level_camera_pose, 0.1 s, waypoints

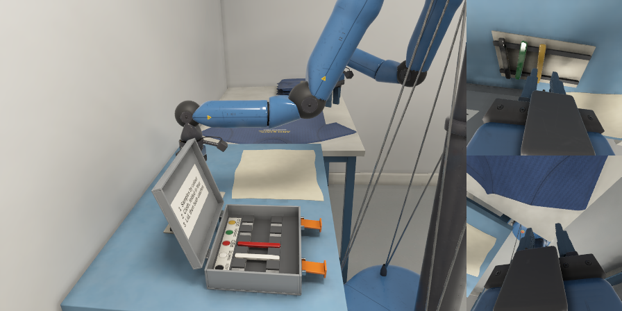R 393 446 1492, 0 100 0, 77 0 64, 45. L -145 509 922, -1 100 -8, 27 8 96, 28. Base. Camera 579, -3 41 91, 100 7 0
R598612623500600500577500564045 L464627481499600492527508596028 B500500500

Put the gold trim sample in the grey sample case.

L463630478495600494526507596028
